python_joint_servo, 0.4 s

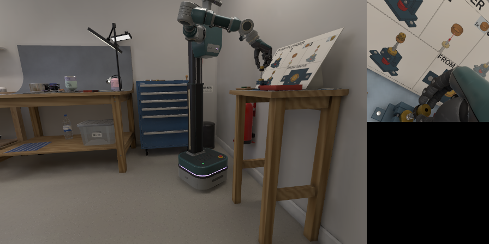R joints 91 46 -107 93 -82 37 167, 583 -89 992, 0 1 -100, 56 83 1, 14, tips 15 33 125, 24 61 125, 6 63 126, -10 41 66, -21 39 60. Torso joints 780. Base. Camera 1120 -1023 884, -79 57 -20, 59 81 -2
arm.servo_j([1.586, 0.801, -1.867, 1.631, -1.435, 0.641, 2.913])
arm.gripper.move(0.014)
arm.move_thumb(0.015, 0.033, 0.125)
arm.move_index(0.024, 0.061, 0.125)
arm.move_middle(0.006, 0.063, 0.126)
arm.move_ring(-0.010, 0.041, 0.066)
arm.move_little(-0.021, 0.039, 0.060)
torso.move(0.780)
base.move(0.000, 0.000, 0.000)

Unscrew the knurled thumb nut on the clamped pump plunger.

arm.servo_j([1.458, 0.728, -1.663, 1.401, -1.097, 0.963, 2.160])
arm.gripper.move(0.000)
arm.move_thumb(0.016, 0.048, 0.120)
arm.move_index(0.023, 0.055, 0.123)
arm.move_middle(0.006, 0.055, 0.123)
arm.move_ring(-0.010, 0.041, 0.063)
arm.move_little(-0.021, 0.039, 0.057)
torso.move(0.779)
